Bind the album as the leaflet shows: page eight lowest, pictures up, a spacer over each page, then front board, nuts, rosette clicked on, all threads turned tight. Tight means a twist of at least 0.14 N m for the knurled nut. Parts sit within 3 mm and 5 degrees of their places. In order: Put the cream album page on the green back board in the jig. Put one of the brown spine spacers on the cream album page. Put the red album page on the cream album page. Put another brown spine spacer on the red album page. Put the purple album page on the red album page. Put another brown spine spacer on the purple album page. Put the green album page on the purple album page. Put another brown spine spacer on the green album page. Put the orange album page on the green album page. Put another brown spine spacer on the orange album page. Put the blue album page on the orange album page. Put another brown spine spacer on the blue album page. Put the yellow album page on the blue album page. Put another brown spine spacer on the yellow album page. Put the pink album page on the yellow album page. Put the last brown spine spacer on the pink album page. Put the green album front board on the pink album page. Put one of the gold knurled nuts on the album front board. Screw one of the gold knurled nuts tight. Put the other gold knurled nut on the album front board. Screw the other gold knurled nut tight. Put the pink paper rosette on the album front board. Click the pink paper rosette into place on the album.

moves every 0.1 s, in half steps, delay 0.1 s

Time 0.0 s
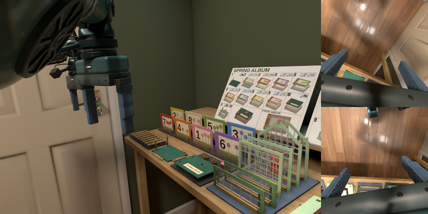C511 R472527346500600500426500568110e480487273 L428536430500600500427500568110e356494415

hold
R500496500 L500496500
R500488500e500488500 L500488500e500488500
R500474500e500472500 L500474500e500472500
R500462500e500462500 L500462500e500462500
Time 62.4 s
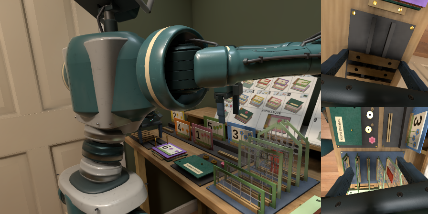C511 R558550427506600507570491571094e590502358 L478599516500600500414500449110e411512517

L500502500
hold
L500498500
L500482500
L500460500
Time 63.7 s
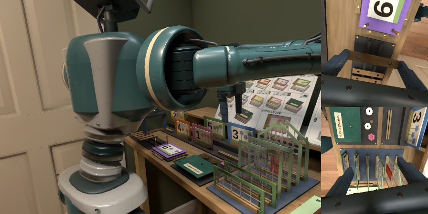C511 R559549426506600506570491571094e589502355 L487584502500600500414500449104e417507519

L514498475
hold
hold
hold
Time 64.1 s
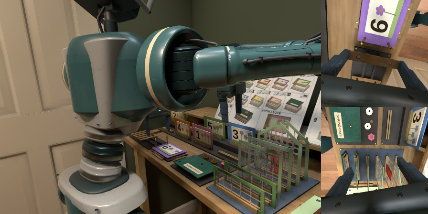C511 R559549426506600506570491571094e589502355 L490583496500600500414500449104e422508519

L508506485
L516510474500498500500
L514508475
L509506484
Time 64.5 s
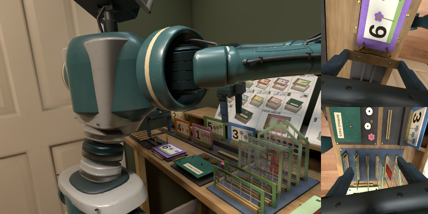C511 R560549426506600506570491571094e589502355 L492584493500600499414500449104e425509520

L504506493
L501510499
L500514500
L500516500
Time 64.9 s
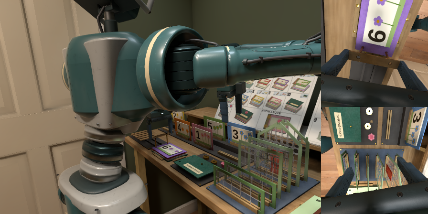C511 R559549426506600506570491571094e589502355 L493586491500600500414500449104e427510520

L500510500
hold
hold
L500516500
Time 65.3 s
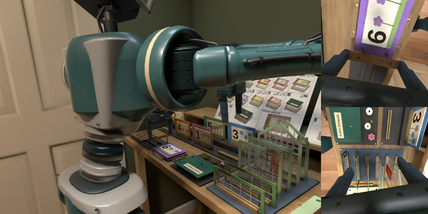C511 R559549426506600506570491571094e589502355 L493588491500600499414500449104e427511520

L500534500
L500540500
L501536499
L500530500
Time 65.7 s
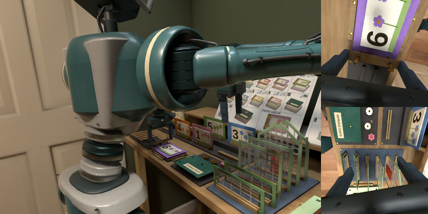C511 R559549426506600506570491571094e589502355 L493595491500600499414500449104e428514519

L500520500
L500510500
L500504500500500500510
hold
hold
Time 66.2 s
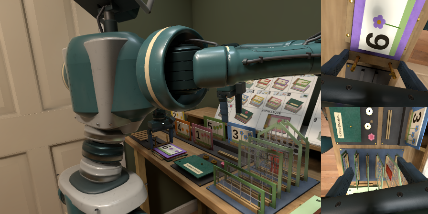C511 R559549426506600506570491571094e589502355 L493598491500600499414500449104e429516519

hold
hold
hold
L500494500e504490501
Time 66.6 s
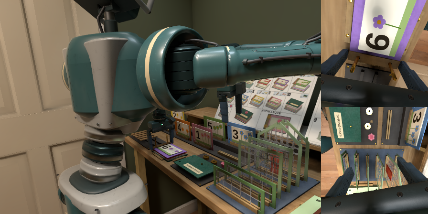C511 R559549426506600506570491571094e589502355 L493599491500600499414500449110e429516519

L500478500
L500458500500500500460
L504432498500500500460
L510414492500500500460
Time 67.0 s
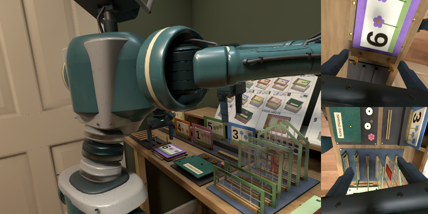C511 R559549426506600506570491571094e589502355 L493592491500600499414500449102e429513519

L523410480500500500460
L540414471500500500460
L558430472501502501460
L574448475500500500460
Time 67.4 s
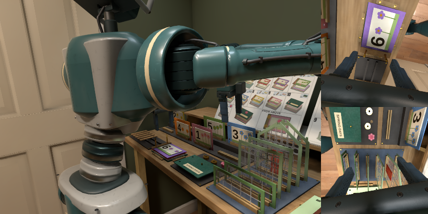C511 R559549426506600506570491571094e589502355 L500573487501600500414500449066e432506520

L588466480501500499500e587482490
L597478485e592486481
L604484486500500497500e592490475
L604486486501500496500
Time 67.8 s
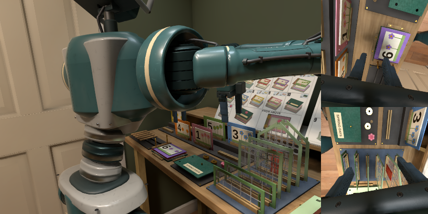C511 R559549426506600506570491571094e589502355 L520566483501600501414501449031e451502517

L600484488
L594486488501500496500
L576490490
L552494493
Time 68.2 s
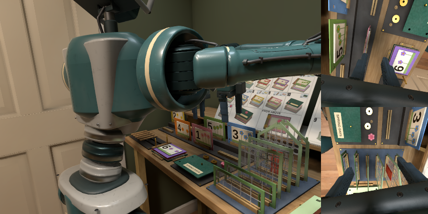C511 R560549426506600506570491571094e589502355 L541563480503600502414503449031e470501510

L527498497
hold
hold
hold
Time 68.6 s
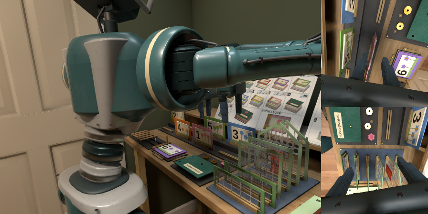C511 R559549426506600506570491571094e589502355 L546562479504600502414504449031e475501506

hold
L515502513500500500495
L533504529
L553506548
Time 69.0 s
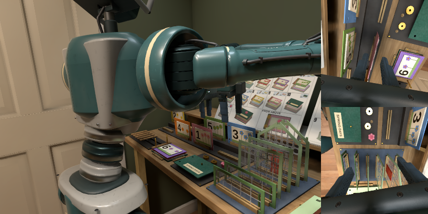C511 R559549426506600506570491571094e589502355 L548562482504600502414504449026e476501506

L565508559
L556516551
L540528536
R500500500 L522544520
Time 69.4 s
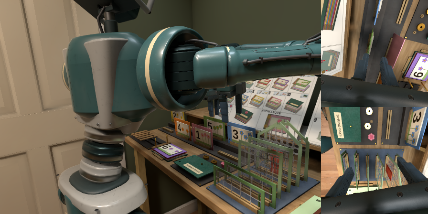C511 R560549426506600506570491571094e589502355 L560565492503600502414504449026e484504500

L509554508
L500556503
L500546500501500499474
L500528500
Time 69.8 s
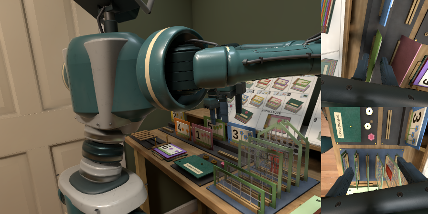C511 R560549426506600506570491571094e589502355 L562577494503600502414504449026e486509497

hold
L500502500
hold
hold
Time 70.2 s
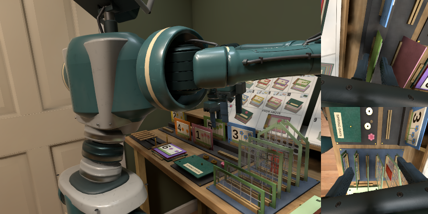C511 R560549426506600506570491571094e589502355 L562579494504600503414505449021e486511496

L500496500
L500480500
L499458499
L499426499
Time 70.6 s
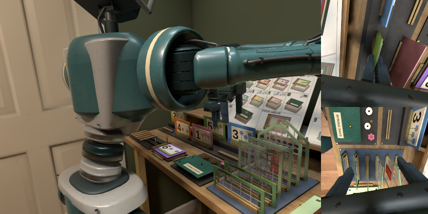C511 R560549426506600506570492571094e589502355 L562577494504600502414504449005e486511497

L500416500
L500410500
R499500501501500499500 L493412499497498503500
R489500515506498497500 L481434497493492507500
